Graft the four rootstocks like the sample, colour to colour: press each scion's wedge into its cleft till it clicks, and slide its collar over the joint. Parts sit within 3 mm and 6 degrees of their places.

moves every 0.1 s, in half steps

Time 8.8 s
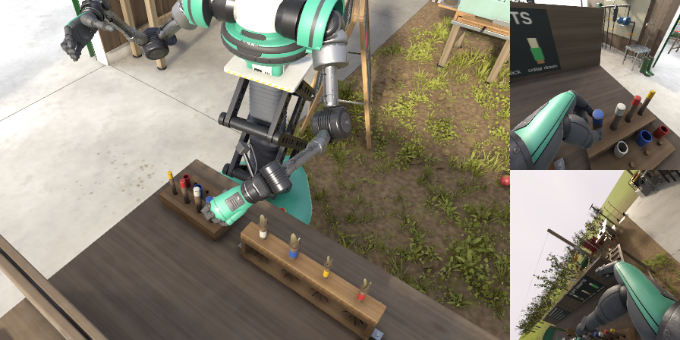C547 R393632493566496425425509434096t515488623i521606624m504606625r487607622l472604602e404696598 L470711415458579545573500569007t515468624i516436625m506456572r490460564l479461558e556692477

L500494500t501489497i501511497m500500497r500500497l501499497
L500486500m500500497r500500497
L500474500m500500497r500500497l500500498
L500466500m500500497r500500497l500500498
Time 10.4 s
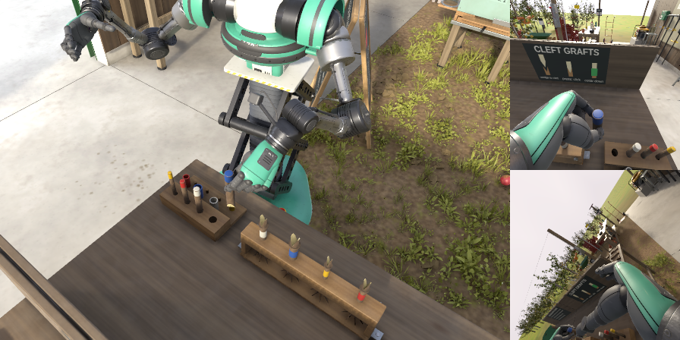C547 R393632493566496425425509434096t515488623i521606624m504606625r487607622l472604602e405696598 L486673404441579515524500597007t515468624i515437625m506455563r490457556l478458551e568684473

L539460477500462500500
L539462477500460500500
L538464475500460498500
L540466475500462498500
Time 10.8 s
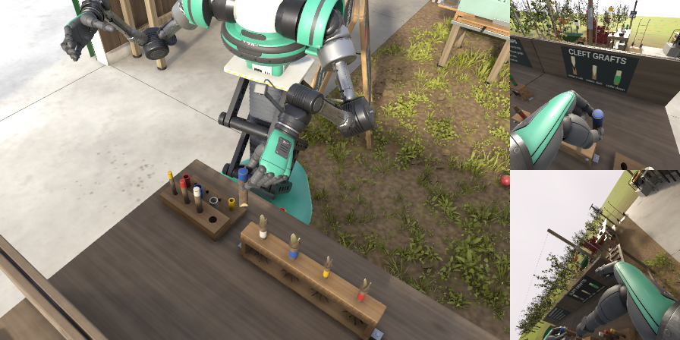C547 R393632493566496425425509434096t515488623i521606624m504606625r487607622l472604602e405696598 L495665398439579498496500600007t515468624i515437625m506455563r490457556l478458551e570682472

L542468472500462500500
L546472472500460500500
L547478469500460498500
L549482467500462498500
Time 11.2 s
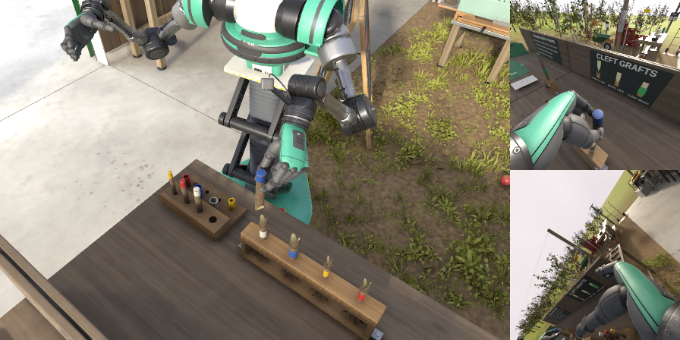C547 R393632493566496425425509434096t515488623i521606624m504606625r487607622l472604602e405696598 L504659391442579480467499595007t515468624i515437625m506455563r490457556l478458551e570678470

L553488464500462500500
L558496461500460500500
L558506461500462498500
L555518464498466498500
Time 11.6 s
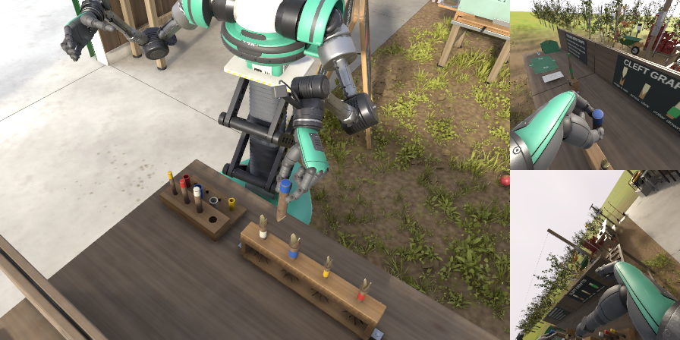C547 R393632493566496425425509434096t515488623i521606624m504606625r487607622l472604602e405695598 L517658383450579465442499582007t515468624i515437625m506455563r490457556l478458551e570676469

L544526472498472500500
L527532483500480500500
L513524492500488500500
Le506500501
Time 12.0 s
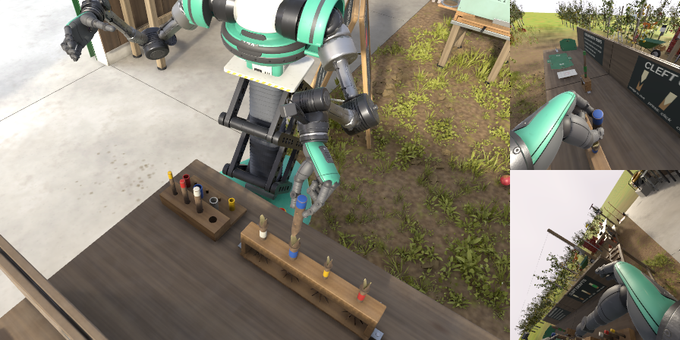C547 R393632493566496425425509434096t515488623i521606624m504606625r487607622l472604602e405696598 L523664378456579458430500572007t515468624i515437625m506455563r490457556l478458551e571678470

hold
hold
hold
L499506504497500496500
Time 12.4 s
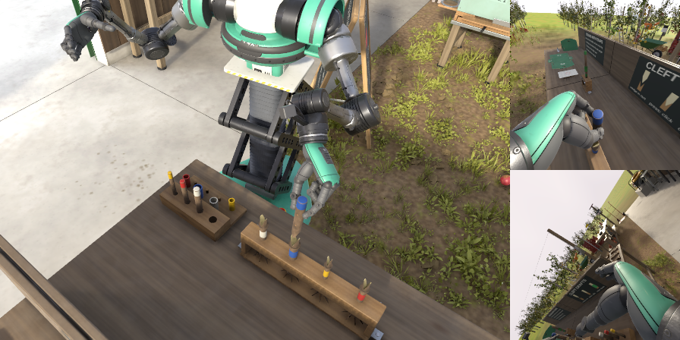C547 R393632493566496425425509434096t515488623i521606624m504606625r487607622l472604602e404696598 L523665378456579457430500571007t515468624i515437625m506455563r490457556l478458551e572677470

L497514509495500493500
L497520509
L499522504
L500522500
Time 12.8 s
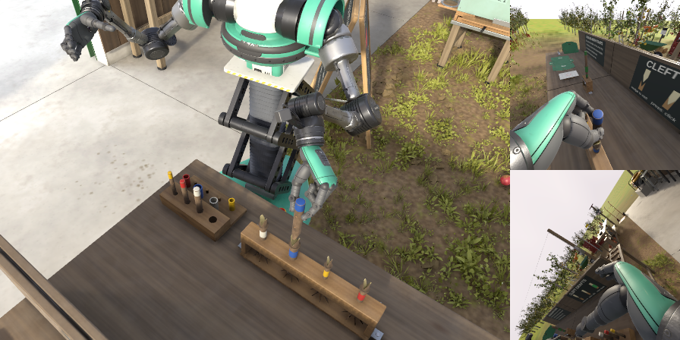C547 R393632493566496425425509434096t515488623i521606624m504606625r487607622l472604602e404696598 L523669379459579455430504571007t515468624i515437625m506455563r490457556l478458551e574680472

L500518500
L500514500
L500508500
hold
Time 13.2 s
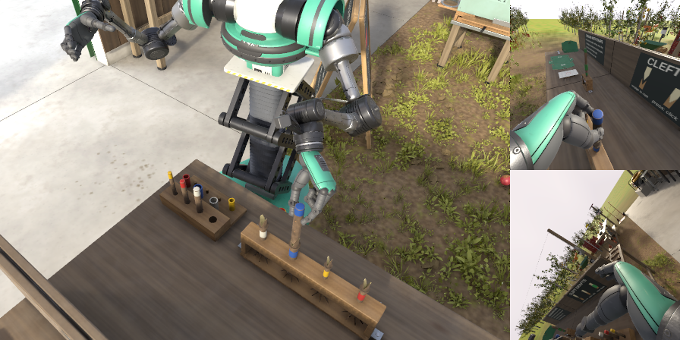C547 R393632493566496425425509434096t515488623i521606624m504606625r487607622l472604602e404696598 L523672379459579455430504571007t515468624i515437625m506455563r490457556l478458551e574681473

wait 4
L500502500
hold
hold
Lt500492498i501508498
Lt500497499i500503499
Lt500501500i500499500
Lt500501500i500499500
Lt500502500i500498500
Lt500502500i500498500
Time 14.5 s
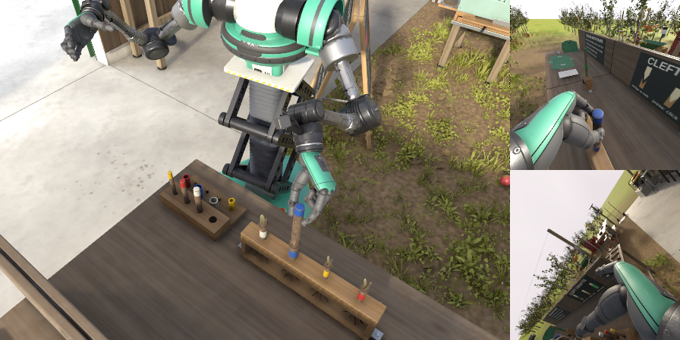C547 R393632493566496425425509434096t515488623i521606624m504606625r487607622l472604602e404696598 L523672379459579456430504571010t516469624i515435625m506455563r490457556l478458551e574681473

Lt500507500i500495500m500500502r500501501l500501501
Lt500509500i500493500m500499504r500501502l500500503
Lm500502507r500502506l500501504
Lm500502508r500501504l501502506
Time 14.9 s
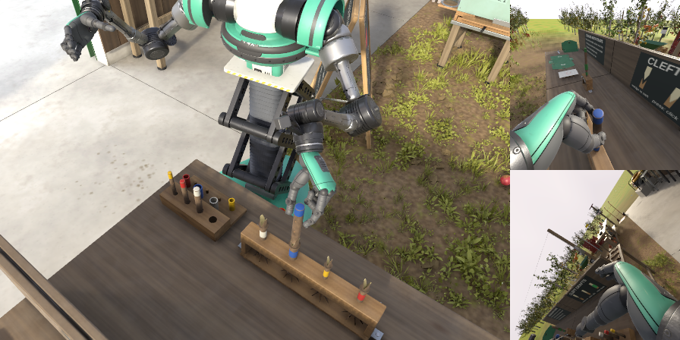C547 R393632493566496425425509434096t515488623i521606624m504606625r487607622l472604602e404696598 L523672379459579455430504571021t515478624i515428625m506455567r490458559l478458554e574681473

hold
Lm500500504r500502503l500500502
L500498502t500501500r500502503l500500502
L501490504r500501503
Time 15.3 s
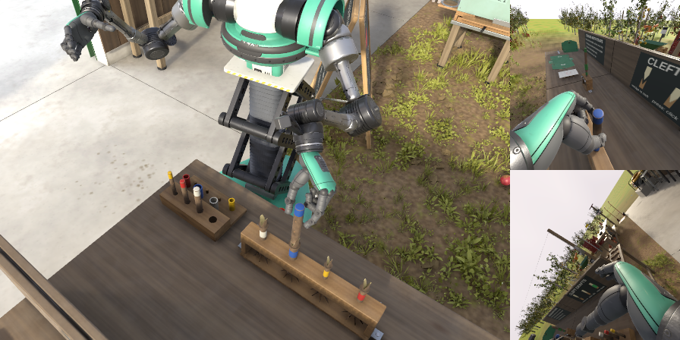C547 R393632493566496425425509434096t515488623i521606624m504606625r487607622l472604602e404696598 L523672379459579455430504571022t515479624i515427625m506457573r490460562l478460558e574681473

L503478508
L505466505498500498500r500499501l501501501
L501456504497500496500r500499501
L493452505493500493500r500499501
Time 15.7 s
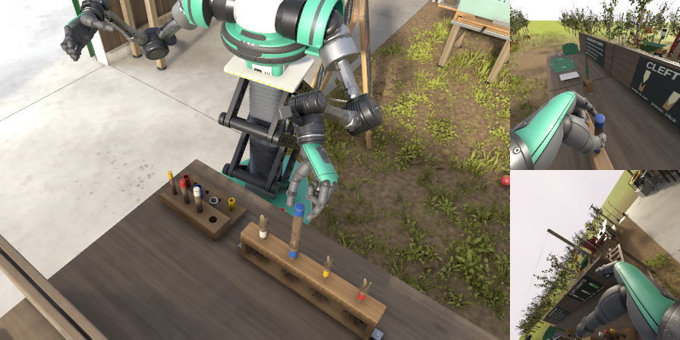C547 R393632493566496425425509434096t515488623i521606624m504606625r487607622l472604602e404696598 L524667380459579455430505571023t515480624i515427625m506457574r490460565l479461560e574679471

L483452509490500488500
L476470516490500488500r500500501
L475486521490502490500
L484500515493502493500
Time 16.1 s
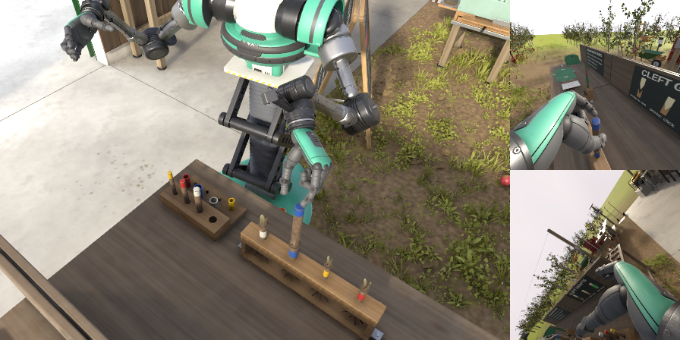C547 R393632493566496425425509434096t515488623i521606624m504606625r487607622l472604602e404696598 L519659383466579449431516571023t515480624i515427625m506457574r490460566l479461560e571677470

L493502507
hold
hold
hold
L500506502500498500500
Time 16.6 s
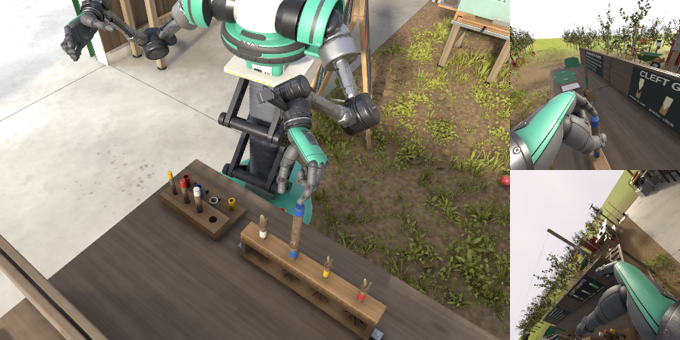C547 R393632493566496425425509434096t515488623i521606624m504606625r487607622l472604602e404696598 L519659384467579448432518571023t515480624i515427625m506457574r490460566l479461560e571678470

L500512502e507500503
L498516502
L500514500
L500514500
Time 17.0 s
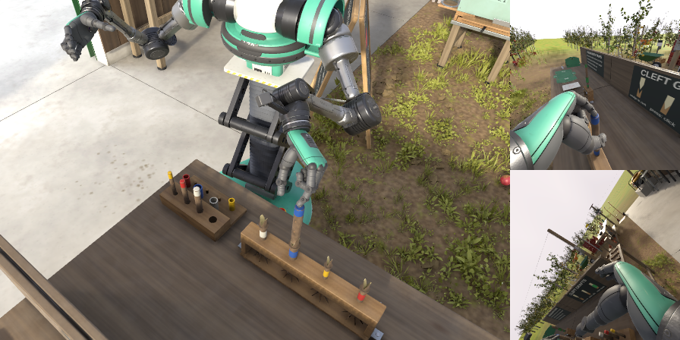C547 R393632494566496425425509434096t515488623i521606624m504606625r487607622l472604602e405695598 L518662384467578447431518570023t515480624i516426625m506457574r490460566l479461560e573678471

L500518498
L497522496
L499524494
L499524494i498502500
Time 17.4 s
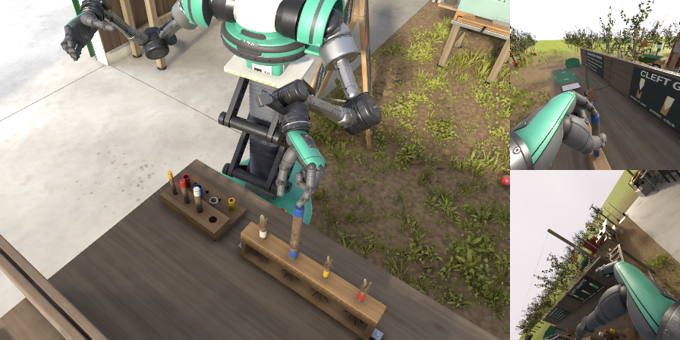C547 R393632494566496425425509434096t515488623i521606624m504606625r487607622l472604602e405695598 L518662385467577446431520570024t515480624i516425625m506457574r490460566l479461560e573679471

L499524494
hold
Li497503500
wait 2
L501512496t500501500i497502500
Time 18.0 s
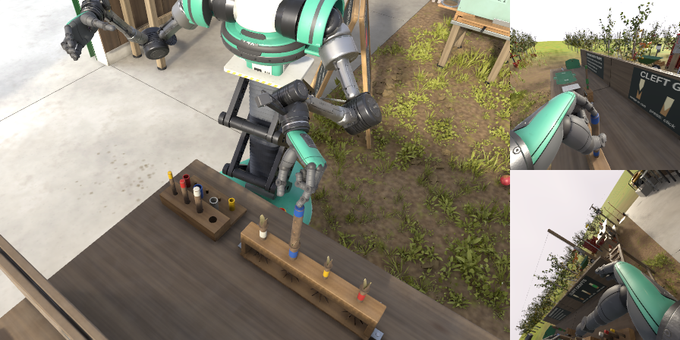C547 R393632494566496425425509434096t515488623i521606624m504606625r487607622l472604602e405696598 L518662385468577445431521570024t515480624i516425625m506457574r490460566l479461560e573679471

L502500498
L504480499i497503500
L503462508504502501500
L495454531502514502500i500501500
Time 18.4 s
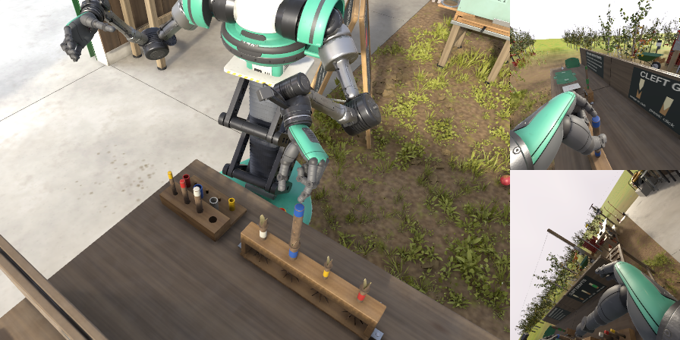C547 R393632493566496425425509434096t515488623i521606624m504606625r487607622l472604602e404696598 L519657386466579448432518571023t515480624i514427626m506457574r490460566l479461560e572677470

L483464552504526499500i501499500
L472486558504534499500
L462504549506536501500e520508511
L456518538506538501500
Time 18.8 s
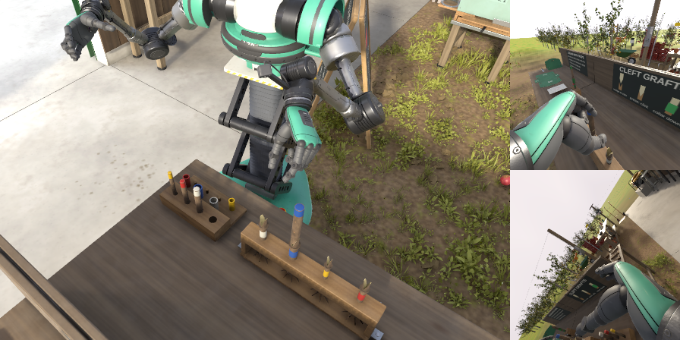C547 R393632494566496425425509434096t515488623i521606624m504606625r487607622l472604602e404695598 L511655397455580460452516586024t515480624i515426626m506457574r490460566l479461560e575678471

L455526530506538499500
L457532524504538499500
L459534519504538501500
L462536513504538501500
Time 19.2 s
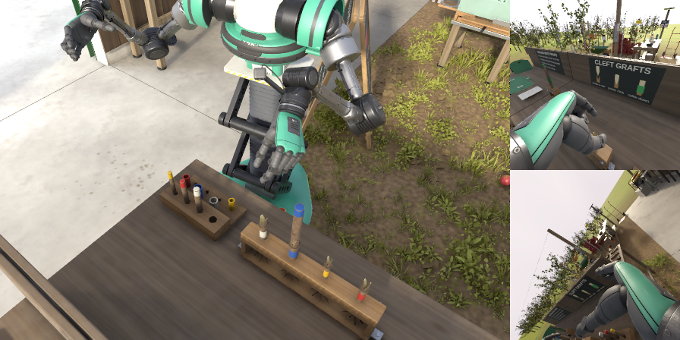C547 R393632494566496425425509434096t515488623i521606624m504606625r487607622l472604602e404696598 L502662403447581477478513597024t515480624i515426626m506457574r490460566l479461560e577681474

L463536511506538501500
L463536509506538501500
L463538509504538501500
L465536506504538499500
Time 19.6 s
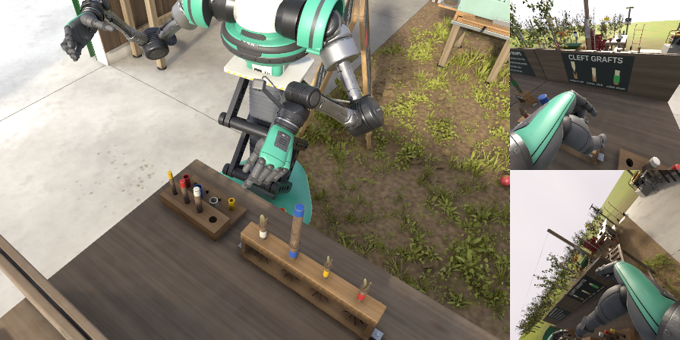C547 R393632493566496425425509434096t515488623i521606624m504606625r487607622l472604602e404695598 L495669405443582493502510600024t515480624i515426626m506457574r490460566l479461560e577684476

L465536506504538499500
L465536506504538501500
L465538506504538501500
L465538506504536501500
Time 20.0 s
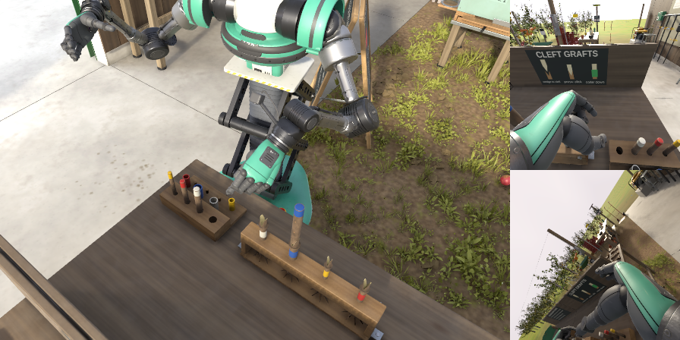C547 R393632493566496425425509434096t515488623i521606624m504606625r487607622l472604602e404695598 L486678407444582514533506594024t515480624i515426626m506457574r490460566l479461560e574685475

L463538507504536499500
L463540509504538499500
L463538509504538501500
L461542511506538501500
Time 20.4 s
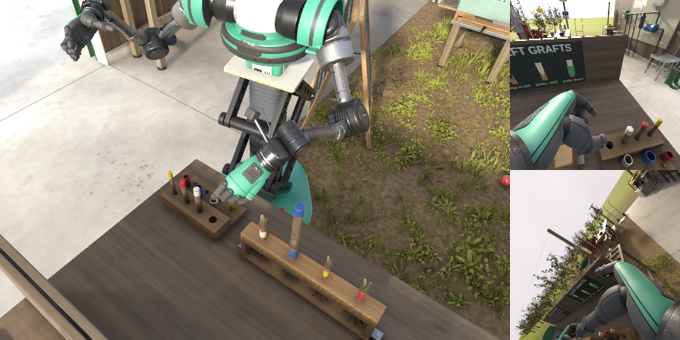C547 R393632493566496425425509434096t515488623i521606624m504606625r487607622l472604602e404695598 L478686409450581531557503582024t515480624i515426626m506457574r490460566l479461560e567685473

L460542513504538499500
L456544516504536499500
L454544518504536499500
L453546523504536499500
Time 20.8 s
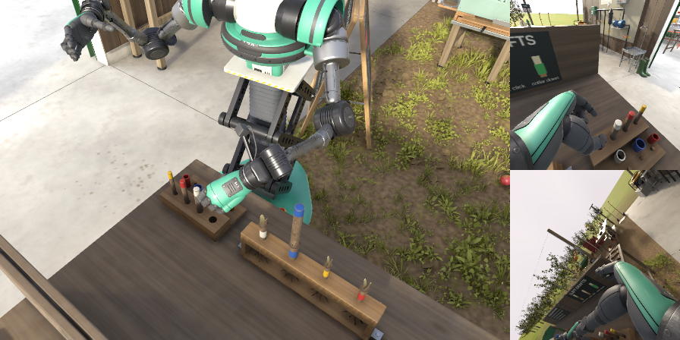C547 R393632493566496425425509434096t515488623i521606624m504606625r487607622l472604602e404695598 L469696413462580546578501563024t515480624i515426626m506457574r490460566l479461560e556684471

L456544524504534499500
L465536522502524500500
L479524518500516500500
L490514512500508500500
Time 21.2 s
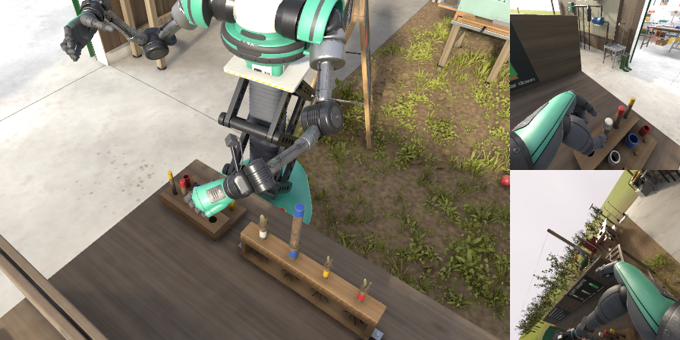C547 R393632493566496425425509434096t515488623i521606624m504606625r487607622l472604602e404696598 L463703418470579553587499549024t515480624i515426626m506457574r490460566l479461560e547682470

L495506507500504502500
L496502503
L498500502500500500500
hold
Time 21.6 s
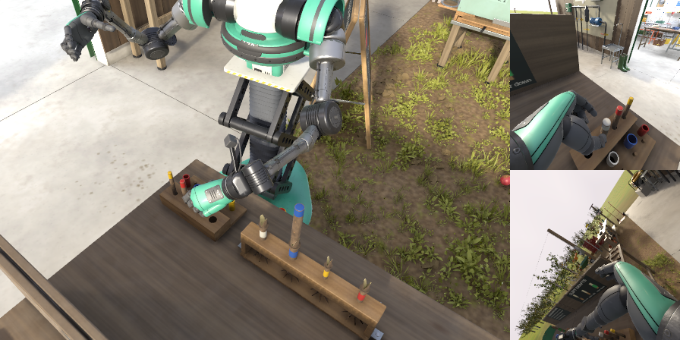C547 R393632493566496425425509434096t515488623i521606624m504606625r487607622l472604602e404696598 L462703419471579554588500548024t515480624i515426626m506457574r490460566l479461560e546682470

L502500500
hold
hold
L496508511t500497500i500504500
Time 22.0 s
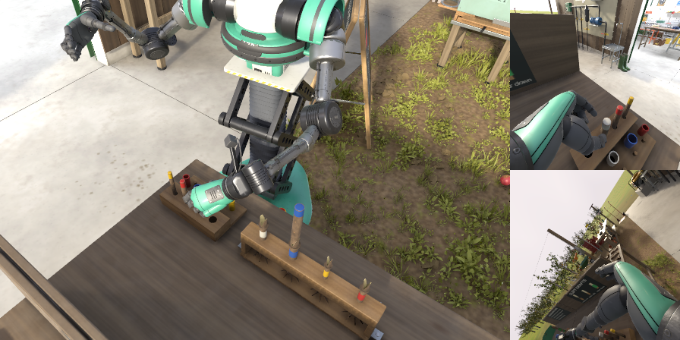C547 R393632493566496425425509434096t515488623i521606624m504606625r487607622l472604602e404696598 L462704419471579554588500548024t515480624i515426626m506457574r490460566l479461560e546682470

L491520520t500495500i500506500
L489528520i500507500
L492526514500502500500t500496500i500507499
L497522509t499496500i500507499
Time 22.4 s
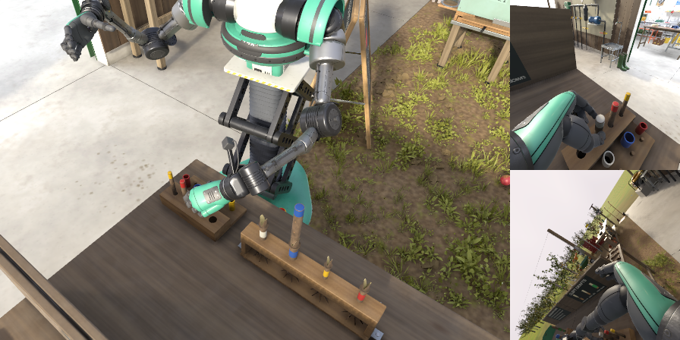C547 R393632493566496425425509434096t515488623i521606624m504606625r487607622l472604602e404696598 L460709422471579554588500548016t515476624i515433626m506457574r490460566l479461560e547685472

L499518504i500506500
L500510500t500496500
L500504500t500496500i500504500
L500500500t501495500i501506500
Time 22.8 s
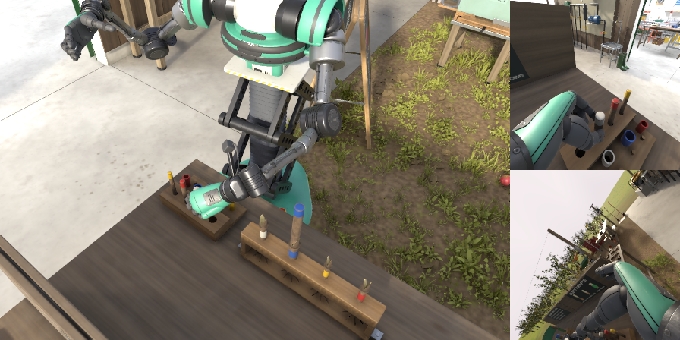C547 R393632493566496425425509434096t515488623i521606624m504606625r487607622l472604602e404696598 L460711423471579554588500548008t515471624i515440626m506457574r490460566l479461560e546686473

Lt500495500i501506500
Lt500497499i500504499
Lt500493498i501507497m500500498r500500498l500499498
Lt501488496i502511495m500500497r500500497l501500497
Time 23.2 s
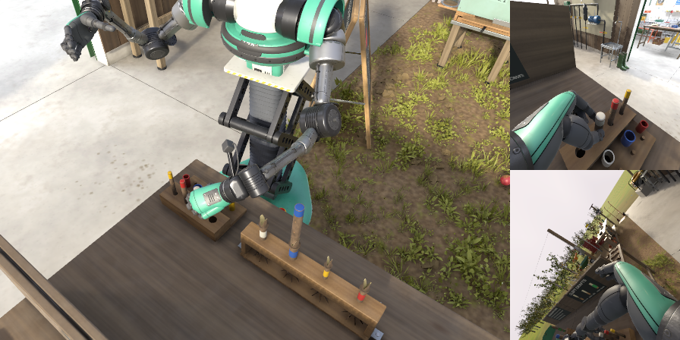C547 R393632493566496425425509434096t515488623i521606624m504606625r487607622l472604602e404696598 L460711423471579554588500548006t515470624i516442626m506456573r490460565l479461559e546686473

Li502510496m500500497l501500497
L500498500t501487496i502511496m500500497r500500497l501500497
L500490500t501488497m500500497r500500497
L500480500i502512496m500500497r500500497l500500498
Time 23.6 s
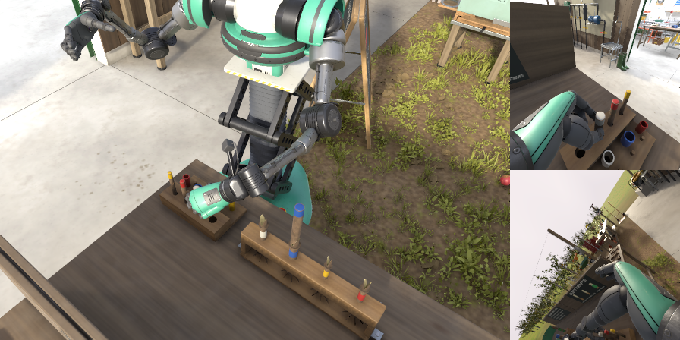C547 R393632493566496425425509434096t515488623i521606624m504606625r487607622l472604602e404696598 L460710423471579554588500548006t515469624i516442625m507456569r490460561l479461555e546686473

L500470500m500500497r500500497l500500498
L500462500
L502452500m500500497r500499497l500499498
L504444499500496500500
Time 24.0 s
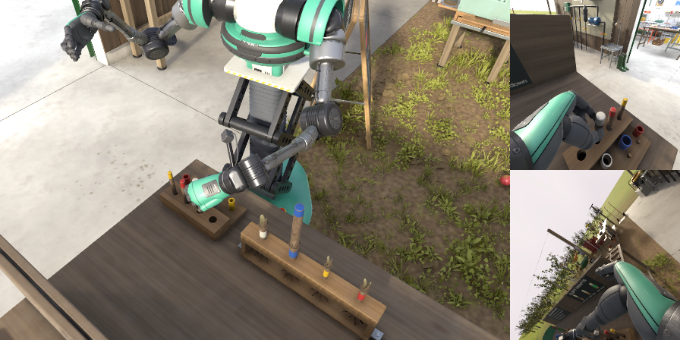C547 R393632493566496425425509434096t515488623i521606624m504606625r487607622l472604602e404696598 L460702422471579554588500548006t515469624i516442625m507456566r491460558l479460553e547684471

L509434494500484500500m500500497l500499498
L518430489502472500500
L530434485502466500500m500499498r499499499l500499499
L537442481500464500500
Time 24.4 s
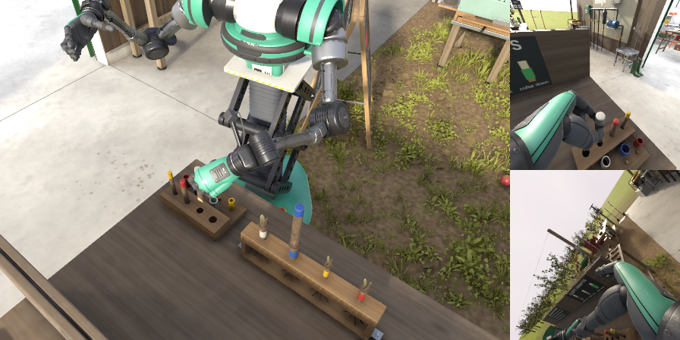C547 R393632493566496425425509434096t515488623i521606624m504606625r487607622l472604602e404696598 L464689420462579549578499562006t515469624i516442625m507456564r490459557l479459552e552683471

L539450479500462500500
L537454479500462500500t502488497r500498499e547496500
L535458480500462500500e543494501
L535460480500462500500
